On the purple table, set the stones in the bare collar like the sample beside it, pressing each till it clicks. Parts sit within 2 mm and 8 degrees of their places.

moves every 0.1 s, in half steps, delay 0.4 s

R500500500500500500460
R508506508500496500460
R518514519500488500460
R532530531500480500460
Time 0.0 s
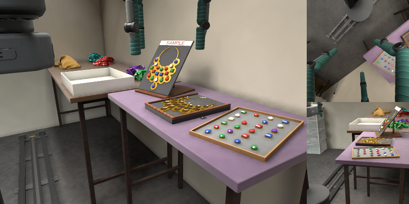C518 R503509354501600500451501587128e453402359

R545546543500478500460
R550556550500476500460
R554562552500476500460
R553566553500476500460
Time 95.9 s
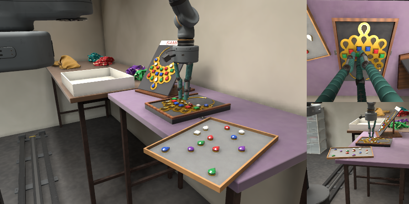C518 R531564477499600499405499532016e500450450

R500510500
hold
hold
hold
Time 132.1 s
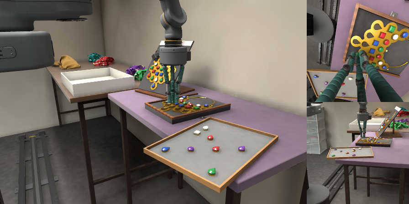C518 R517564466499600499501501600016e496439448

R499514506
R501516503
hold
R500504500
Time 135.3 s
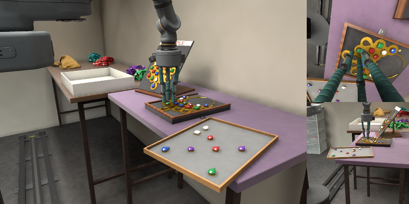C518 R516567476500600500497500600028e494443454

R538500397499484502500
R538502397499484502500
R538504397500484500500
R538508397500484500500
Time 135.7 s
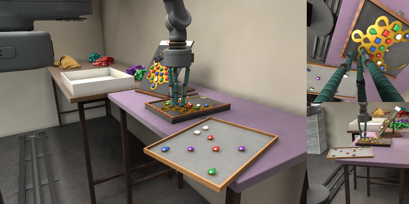C518 R523566458500600500486500599028e500440443

R538514397500482500500
R539520399500482500500
R534520410500482500500
R529518423500484500500
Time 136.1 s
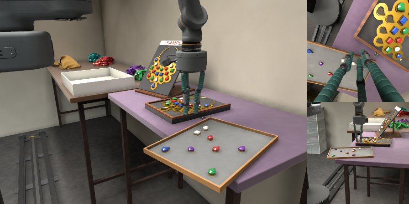C518 R531566435500600500474500597028e508439427

R519514447498484499500
R512508466499486497500
R506504485
R502500494500496500500
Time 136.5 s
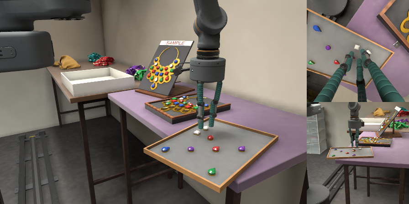C518 R540571412499600500460499592028e515443407

R501500498
hold
hold
hold
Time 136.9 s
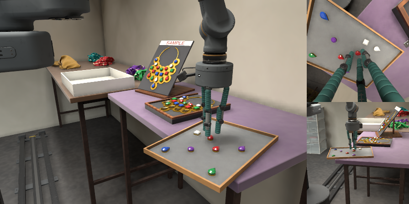C518 R541572408500600500453500589028e516445403

hold
R502510501500502500500
R502522501
R501522498
R500514500
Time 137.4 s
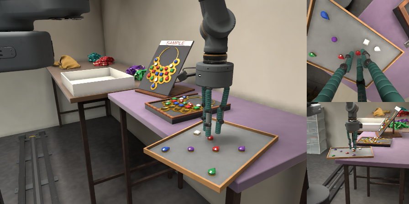C518 R542572408500600500453500588028e517445403

hold
hold
R500500500500500500483
hold
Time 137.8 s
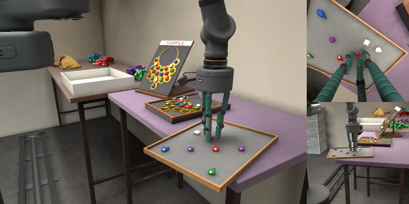C518 R542576408500600500454500589028e518448403

hold
hold
hold
hold
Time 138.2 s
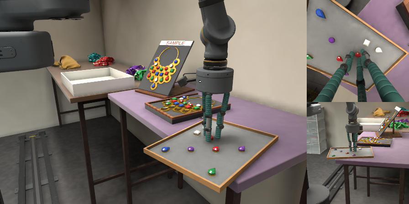C518 R542576408500600500454500589024e518448403

R500500500500500500492
hold
hold
hold
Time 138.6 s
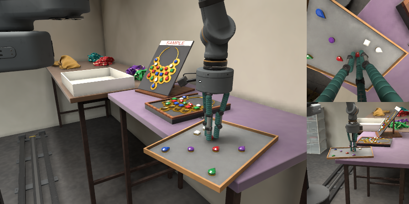C518 R542576408500600500454500589017e518448403

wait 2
R499476502
R497454507
R489450526500506500500
R483458549500510500500
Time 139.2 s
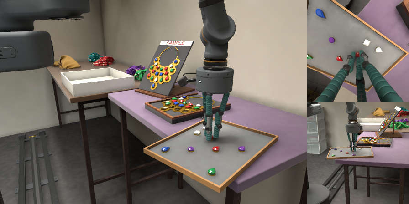C518 R542576408500600500454500589016e518448403

R476470577497514501500
R467482597497516501500
R463492606500516500500
R460498607500514500500
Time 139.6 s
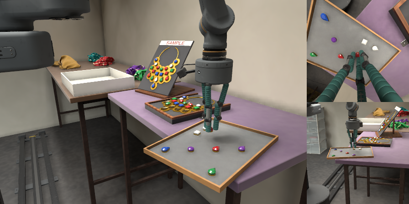C518 R540567411500600500457500590016e514440407

R463500606500516500500
R465500607502516501500
R463500606502516501500
R463500606500516500500
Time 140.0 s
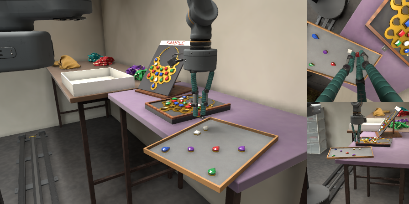C518 R534564429500600499466501594016e509437420

R463500606500516500500
R463502606502516501500
R463502606503516499500
R465502600501516498500
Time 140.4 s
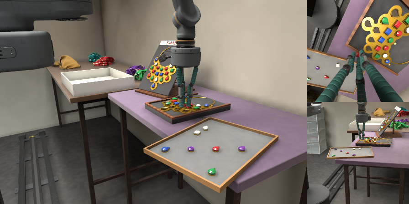C518 R525564455500600500479500598016e500439441

R470502585500516500500
R479506563502514501500
R489510536502512501500
R495512517502510501500
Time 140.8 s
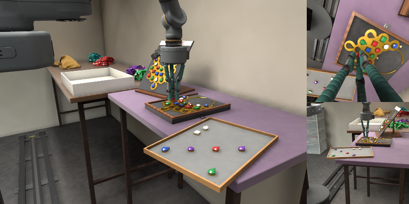C518 R518564475499600500490500599016e494441453

R499514506
R499516502501502498500
R500510500
R500504500
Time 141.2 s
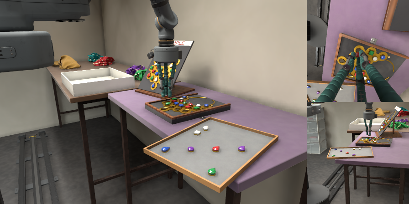C518 R513565490499600500501500600016e489446463

hold
hold
R500506500
R500512500
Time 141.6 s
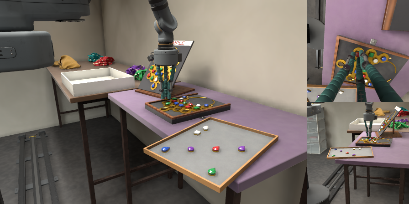C518 R513568491500600500503500600016e489447463

R500514500
R500516500
R500518500
R500518500
R500518500
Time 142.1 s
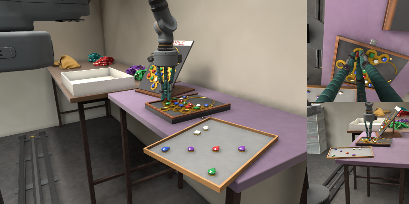C518 R513569490500600500503500600016e489449464

hold
hold
R502510501497500501508
R502502501497500501510
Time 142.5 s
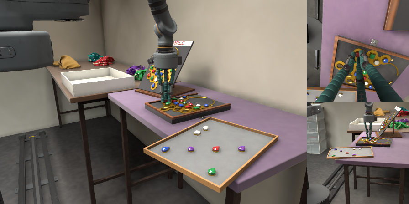C518 R513571490500600501503499600016e490450464

R500500500500500500506
hold
hold
hold
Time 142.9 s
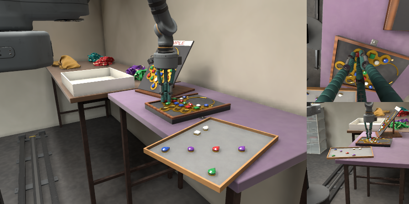C518 R513571490499600500503500600018e490451464

R502500501
hold
hold
hold
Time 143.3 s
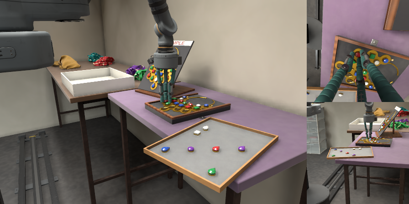C518 R513571490500600500503500600023e490450464

R501490498
R503480493500498500505
R510478478500496500500
R517482460500492500500
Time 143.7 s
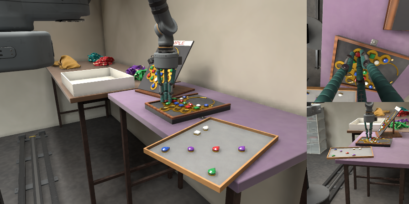C518 R513571490500600500503500600023e490450464

R530486435499490502500
R538492416499488502500
R540496408500488500500
R540498408500488500500
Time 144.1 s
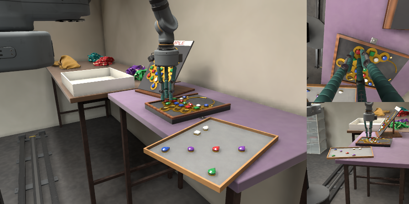C518 R514568488500600500502500600027e490447462

R540500408500490500500
R540502408500490500500
R540504408498488499500
R542508409498488499500
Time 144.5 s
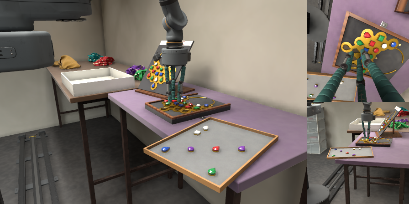C518 R522566469500600500492500600028e499442447

R539514410499488502500
R538518412500488500500
R535520419500490500500
R531518433500490500500
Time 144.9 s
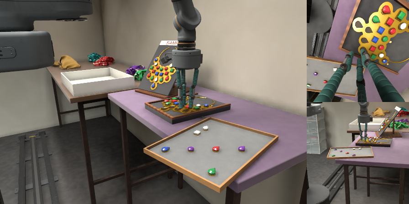C518 R530566452500600500485500599028e505441437

R522514453500490500500
R513508471498490499500
R506504485
hold
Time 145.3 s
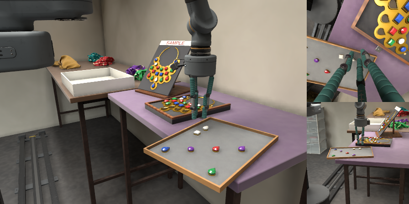C518 R539570431499600500475500597028e513445420

R501500498
hold
hold
hold
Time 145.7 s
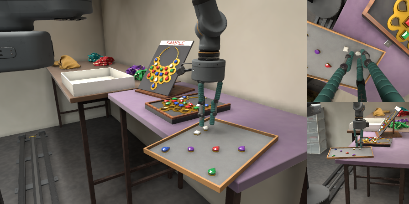C518 R542572425499600500470500595028e515446417

hold
R502512501
R503522499
R503520499
R502512501
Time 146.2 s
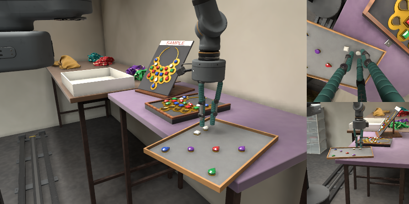C518 R542572425500600499470500595028e515446417

hold
hold
R500500500500500500483
hold
